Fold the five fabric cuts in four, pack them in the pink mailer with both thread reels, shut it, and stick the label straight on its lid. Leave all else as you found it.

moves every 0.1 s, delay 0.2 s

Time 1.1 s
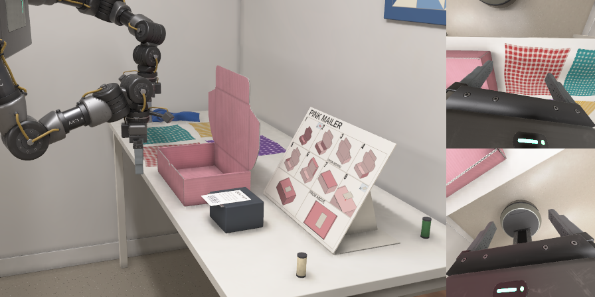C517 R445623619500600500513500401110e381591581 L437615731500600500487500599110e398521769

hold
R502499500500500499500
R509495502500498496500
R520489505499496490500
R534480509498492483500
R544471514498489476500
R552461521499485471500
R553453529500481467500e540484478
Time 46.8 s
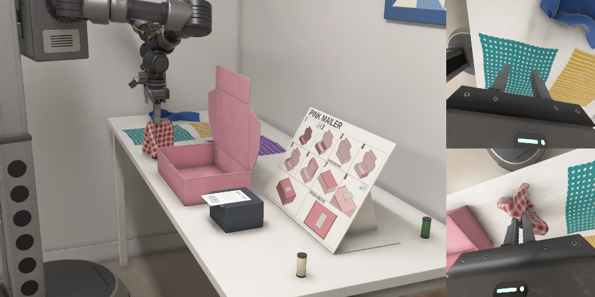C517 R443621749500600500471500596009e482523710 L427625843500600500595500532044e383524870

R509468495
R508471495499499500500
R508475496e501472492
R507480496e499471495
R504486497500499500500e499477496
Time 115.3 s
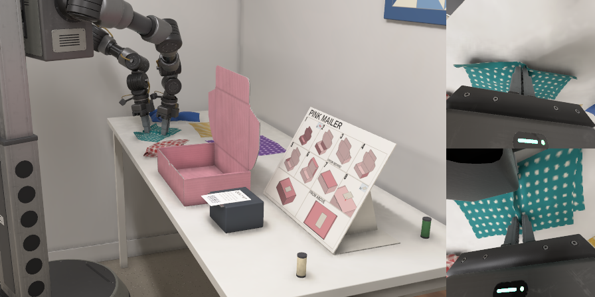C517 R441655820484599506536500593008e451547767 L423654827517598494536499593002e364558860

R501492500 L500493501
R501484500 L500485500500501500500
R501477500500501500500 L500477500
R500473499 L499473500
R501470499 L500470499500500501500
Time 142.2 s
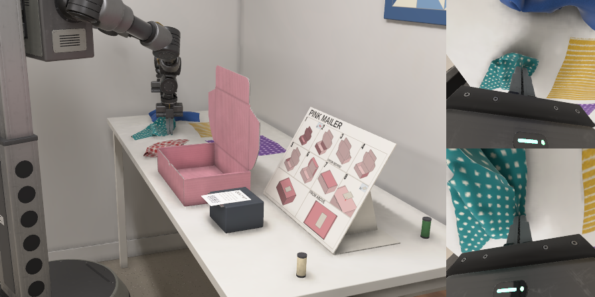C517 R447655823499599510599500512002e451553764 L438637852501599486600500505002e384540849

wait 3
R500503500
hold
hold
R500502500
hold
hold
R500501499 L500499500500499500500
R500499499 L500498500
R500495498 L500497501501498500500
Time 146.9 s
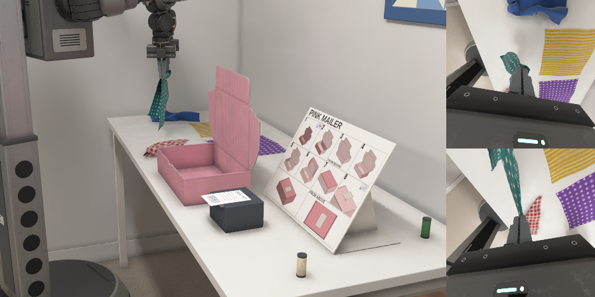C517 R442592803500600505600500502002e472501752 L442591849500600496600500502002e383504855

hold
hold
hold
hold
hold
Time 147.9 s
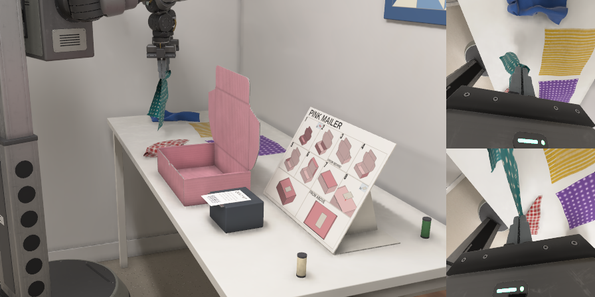C517 R442592803500600505600500502002e472501752 L442591849500600496600500502002e383504855

R501500500 L500501502502507500500
R502501500499499500500 L501501503502510500500
R503501500 L501501503502514500500
R504501500499499500500 L501500503502516500500
R504500501499499500500 L501500502502518500500
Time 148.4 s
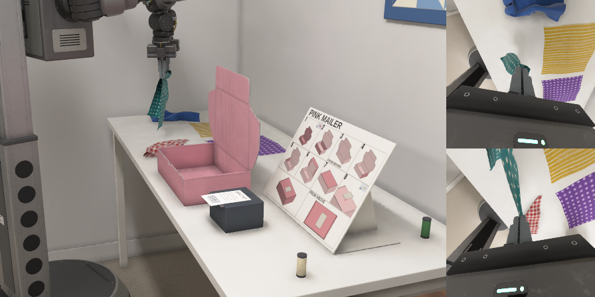C517 R443592804500600504600500502002e472501753 L442592849500600497599500489002e384503854

R504500502500498499500 L501501503502520500500
R504500502500498499500 L501501503502521499500
R505501502500498499500 L502501503502521499500
R505501502 L502501502502521499500
R505500502500498499500 L503501502501521499500
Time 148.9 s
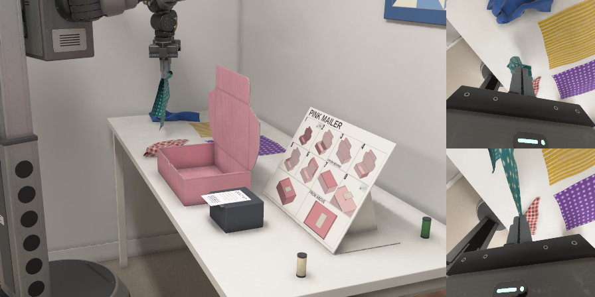C517 R445592805501600503600499505002e472501753 L442592850500600499591500458002e385501853

R505500503 L502501502501521499500
R505500503500498499500 L502500502501521500500
R505500503 L502500502501521500500
R505500503501499499500 L503500502501520499500
R505500503501499499500 L502501501501520499500
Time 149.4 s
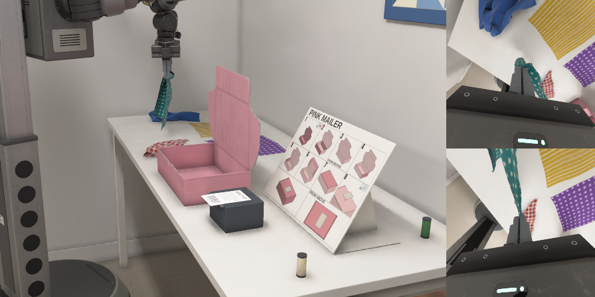C517 R447592806502600503600498508002e471501753 L444592851501600501567500426002e385499851

R505500503500498498500 L502501501501521499500
R506500503500498498500 L502501502501521500500
R506500503 L502500502500521500500
R506500503501498499500 L503500502500521499500
R506501502501498499500 L503500502501520499500
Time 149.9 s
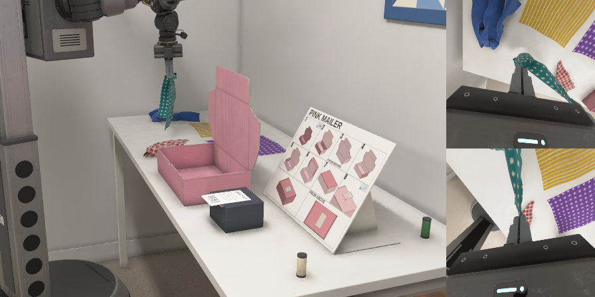C517 R450592808504600504599496510002e471501754 L445592852502600502540501408002e386497850

R506501502501498498500 L503501503501520499500e500501500
R506501502500498498500 L503501503501521499500e500506502
R506501503500498498500 L503501504501521499500
R506501504500498498500 L502501504502521499500
R506501504501498498500 L502501503502520499500e500502501
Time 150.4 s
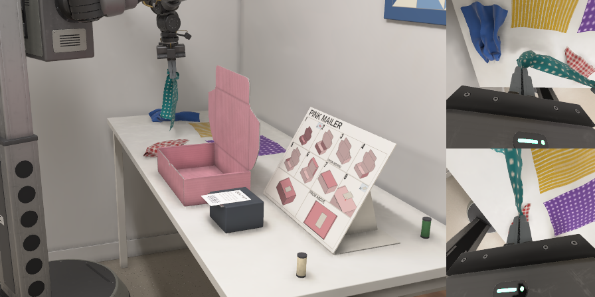C517 R453593809506600505599493514002e471501754 L446593853504600502505502400002e386498850

R506501503501498498500 L503500503502520499500
R506501502 L503500503501520500500
R506501502500498499500 L503501503501521500500e501501499
R506501503500498498500 L503502503502520499500e501505501
R506501503500498498500 L503502504502520499500
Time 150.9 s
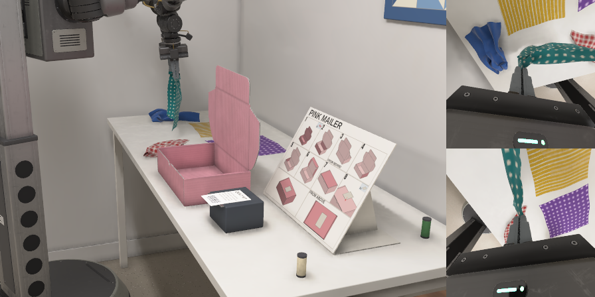C517 R456593810509599506598491516002e471501754 L448593855506600503470505405002e386498850

R506501503500498498500 L503501504502520499500e500503501
R506501503501498499500 L503500504502520500500e500505501
R506501503501498498500 L503501503502520500500
R506501502 L503501503502520499500
R506501503500498498500 L504501503502520499500
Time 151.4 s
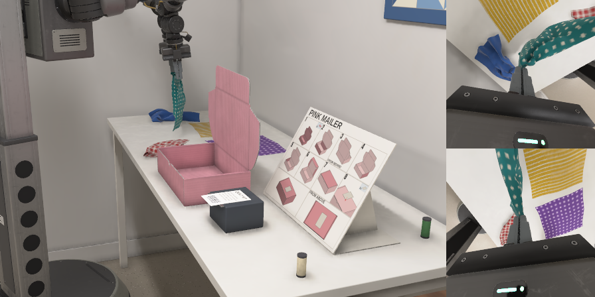C517 R459594812511599507597488520002e470501755 L449594857508600504439508421002e386500851

R506501503 L503501504503519499500e500503501
R505502503500498498500 L503501504503519499500e500503501
R506502503500498499500 L503501505503519500500e500504501
R505501503501498499500 L504501504503519500500e500505501
R505501502501498499500 L504502503502517500500
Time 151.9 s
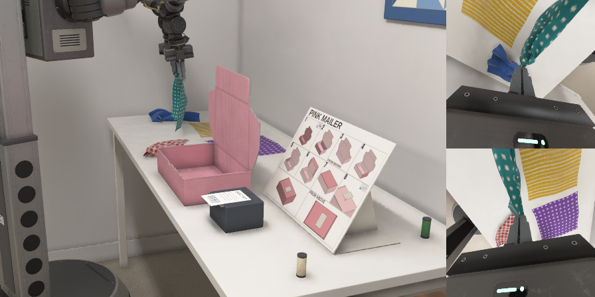C517 R462595813513599507596485523002e469501756 L451595859511599505417512446002e386501851

R505501501 L502502503502514500500
R504501502500499498500 L502500502502511499500
R502500502 L501500502501509499500
R501500501 L501500502501506500500
L500500501500504500500
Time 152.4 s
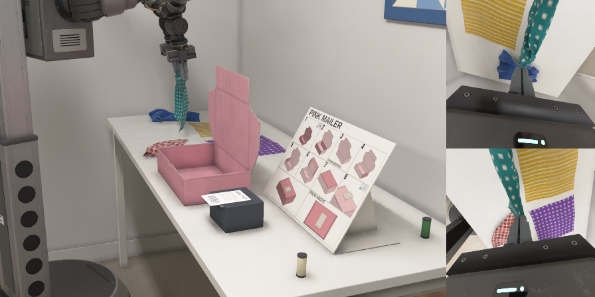C517 R465596815515598508595483525002e469502756 L453595860513599506405514471002e386501851

hold
L500500500500501500500
hold
hold
hold
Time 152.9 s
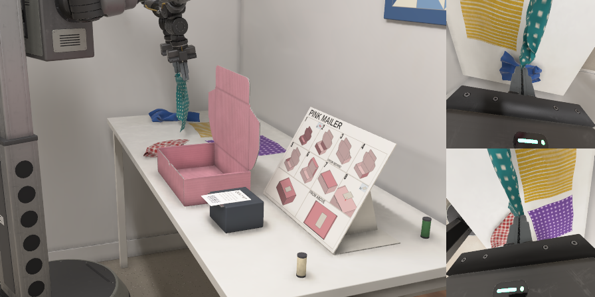C517 R465596815515598508595483525002e469502756 L453595861513599505404514475002e386501851

hold
R500500500
R500500500500499500500
hold
R500501500 L500501500
R500502499 L500502500
R500504499501499500500 L499504500
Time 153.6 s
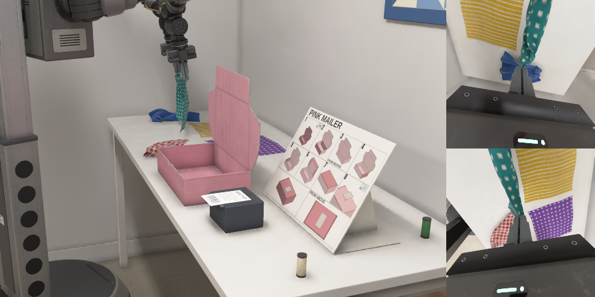C517 R465596815515598508595483526002e469502756 L453595861513599505404514474002e386502851

R500505499 L499505501500499499500
R500506498 L498506501
R500506498500499499500e500501500 L498506501
R499508498e499500501 L497508501500500499500
R499509498e499503502 L497509501500499499500
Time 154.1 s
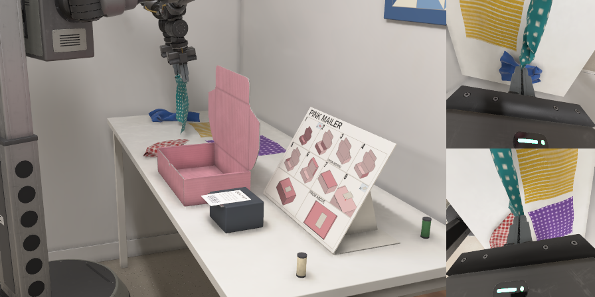C517 R465598814515598509595483527002e470503755 L452598861514599505405515473002e385503852

R498511498500499500500 L496511501
R498512497 L495513500500499499500
R498513497500499499500 L494514500
R497514497500499499500 L494514499500499498500
R495515497500499499500 L493515498
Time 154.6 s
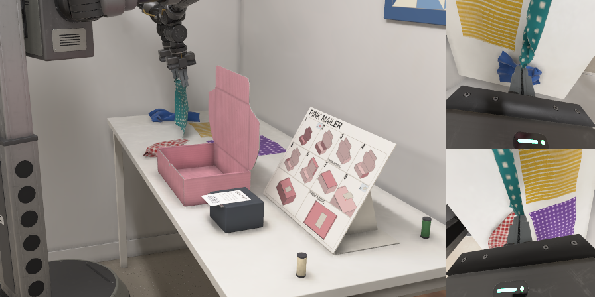C517 R464604813516598509594482528002e470506756 L450604861515599506405516472002e384506854

R494515497500499499500 L491516497500499498500
R492516497500499499500 L489516496
R488517496500499499500 L486516495501499498500
R484517495 L483517495
R481517494500500498500 L481517493500500498500
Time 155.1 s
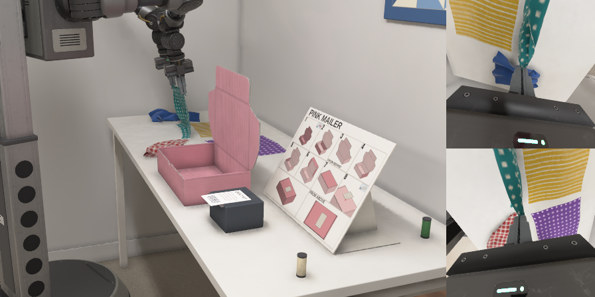C517 R461612811517598510593480530002e469512757 L445612860518598506406519471002e380510859

R481517493 L479517493500500498500
R480517493500499498500 L479517493e486513515
R480518492 L479518493501499499500e485517513
R481517493499499499500 L481518493501499499500e486515511
R482517493499500499500 L481517493500499498500e488516510
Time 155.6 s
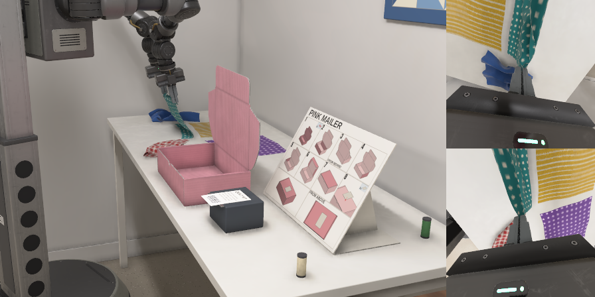C517 R452620808520598510593478531002e466519760 L436620857520598507407521470002e374516865

R482518494499500498500 L481518494e485518511
R482518493 L481517494500500498500e484519511
R482517494500499498500 L482517494e487516508
R482517493 L481517493500499499500e489515506
R483517494500499498500 L482517493500499499500
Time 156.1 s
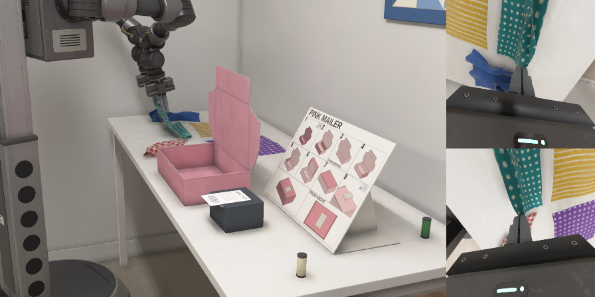C517 R443629805522597508592477531002e462526764 L427629854523597508408524469002e367524870

R483517494e487512509 L481517493
R482517493 L481517493501500499500
R480516493500500499500 L480517494
R480517493 L480517494
R481517493500500499500 L480517493500500499500
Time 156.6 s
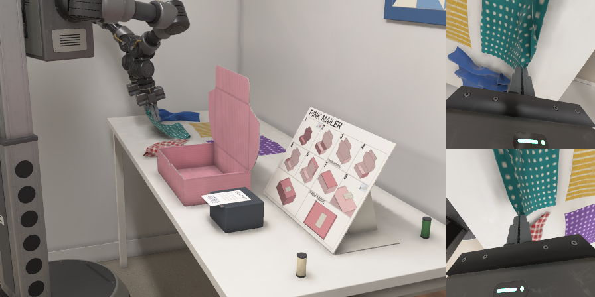C517 R433638802524597509591474532002e456533768 L417638850524597509409526468002e362531873

R481516493 L481516493
R481515493e489522501 L481516493
R483514494500500499500e491524498 L483515494e485518503
R484513494 L484513494e482520504
R486511495 L486511495501500499500
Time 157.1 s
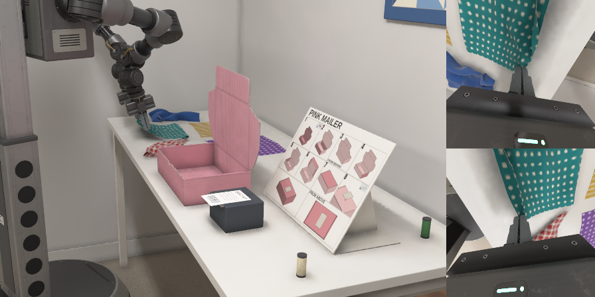C517 R425645799525596508591474532002e450543769 L408645847525596509409527468002e356538874

R487510495 L487510496
R489509496 L489509496
R491508496 L491507496
R493506497 L493506497
R495504498 L494504498
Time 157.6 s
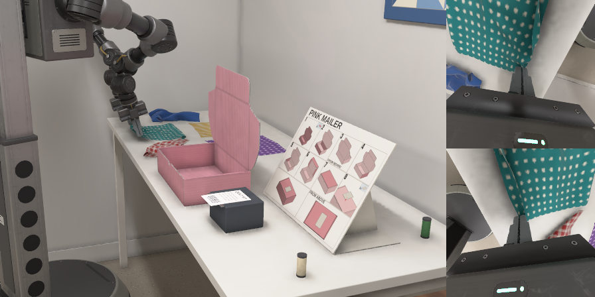C517 R418651797526596509591473532002e445549770 L402651845526596510409528469002e351544875

R496502499 L496503499
R497501499
hold
hold
hold
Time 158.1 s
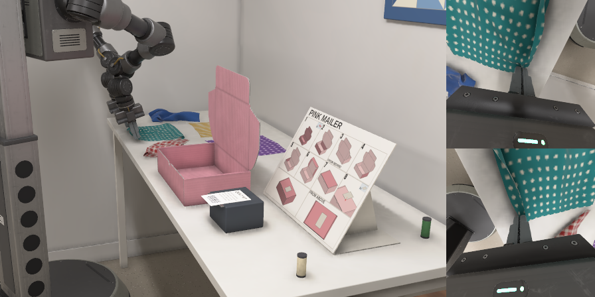C517 R416652796526596509591473532002e444550770 L399652844526596510409528469002e350545875

hold
R500500500501500500540 L500500500500500500540
R500500500501500500540 L500500500500500500540
R500500500500500500540 L500500500500500500540
R500500500500500500540 L500500500500500500540
R500500500500500500527
hold
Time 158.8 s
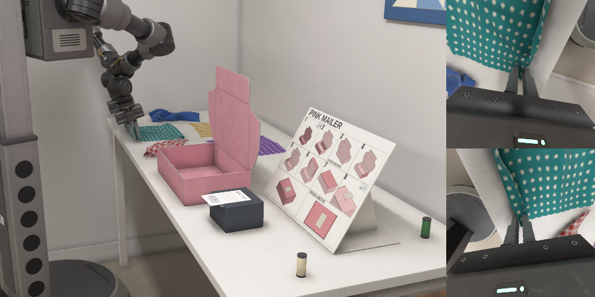C517 R416652796526596509591473532024e444550770 L400652844526596509409528469026e350545875

hold
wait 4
R500499500 L500499499
R500498500 L500498499
R500497500 L500497500499500500500
R499496499 L499496500
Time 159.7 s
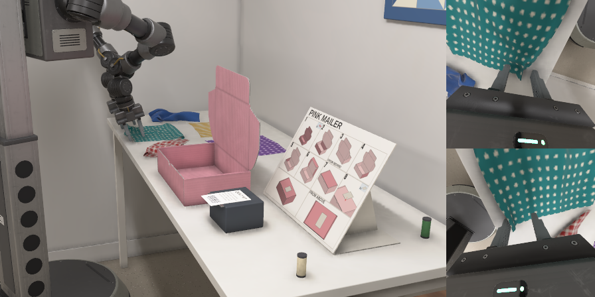C517 R416652796526596509591473532044e444550770 L399652844526596509409528468044e350545875

R499495499 L499494500
R499494500 L499493499500499500500
R500493500 L499492499499498501500
R500492500 L499492499499497501500
R500491499500500501500 L500491500499496501500
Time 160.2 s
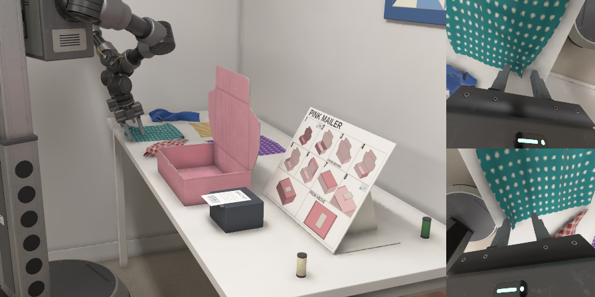C517 R416650796526596509591473532044e445549771 L399650844526596509409527468044e349543876

R499491500 L500492500498496500500
R499491500 L500491500498495500500
R499492500499500501500 L499492500498494501500
R500493500 L499493499498494501500
R501494500499500501500 L500494499498494501500
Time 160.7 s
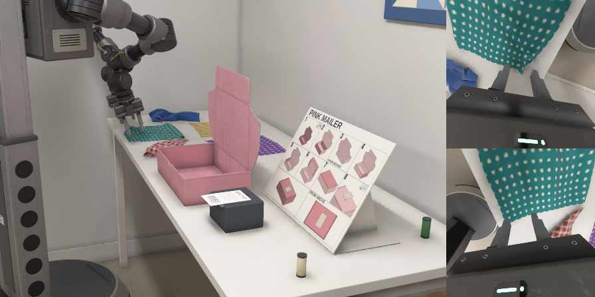C517 R415645796525596509591474532044e446546771 L399645844524597508412525460044e349540877

R500494500500500502500 L501493500498493501500
R500494500 L501493500498492501500
R500495499 L500495500498492500500
R500495499499500501500 L500496500498492500500
R500495500 L500496500498491501500
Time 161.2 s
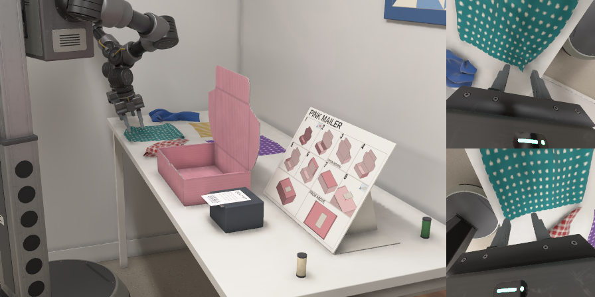C517 R416642796522597509592476532044e448544770 L399642844522597507417522449044e349538877

R501496501499500502500 L501495500497489501500
R503496501 L503496501497488501500
R504496501500500502500 L504496501497486501500
R504496502 L505496501496484501500
R505497502499500502500e505493499 L505496501496483500500
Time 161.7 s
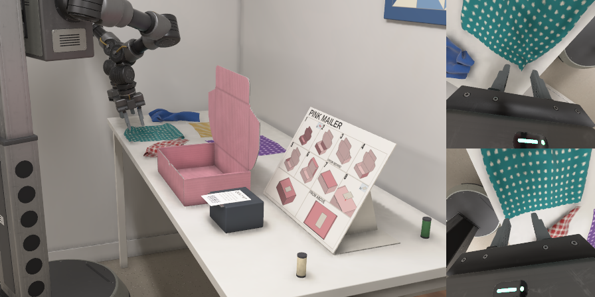C517 R416640796520598507592479532044e450542769 L400640844519598506429518432044e350538877

R505497502499500502500 L505497502496482500500
R506497502499500502500 L506497502496481501500
R506497502 L506498502496480501500
R507497502500500502500 L507498502496479501500
R507498502 L506498502497479501500e506499497
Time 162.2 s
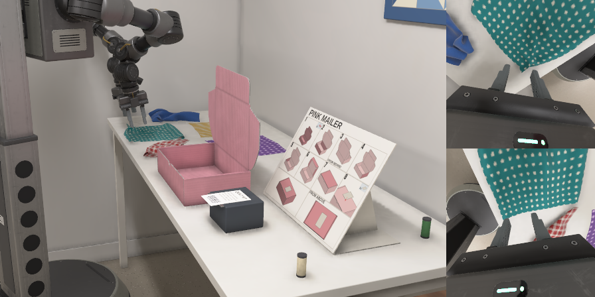C517 R419639797517598506593482532044e453539768 L402639845517598505451513413044e351539877

R507499502499500502500 L506498502497480501500
R506499502499500502500 L506499502497480501500
R506499503 L506500502497481501500
R505499503500500502500 L506500502497481500500
R505500502 L506499501497481500500
